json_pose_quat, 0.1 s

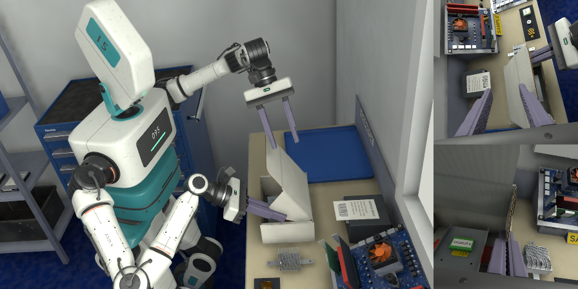R 545 -92 103, 82 22 -52, 26 -97 0, 2. L 545 20 283, 32 -35 -88, -94 -25 -24, 52. Base. Camera 782 -881 946, -37 74 -57, 93 33 -17
{"right": {"position": [0.545, -0.092, 0.103], "rotation": [0.064, -0.864, -0.116, -0.486], "gripper": 0.002}, "left": {"position": [0.545, 0.020, 0.283], "rotation": [0.036, 0.754, -0.610, 0.242], "gripper": 0.052}, "base": [0.000, 0.000, 0.000]}

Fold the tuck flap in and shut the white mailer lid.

{"right": {"position": [0.545, -0.091, 0.103], "rotation": [0.064, -0.863, -0.115, -0.488], "gripper": 0.000}, "left": {"position": [0.537, 0.018, 0.277], "rotation": [0.040, 0.754, -0.610, 0.240]}}
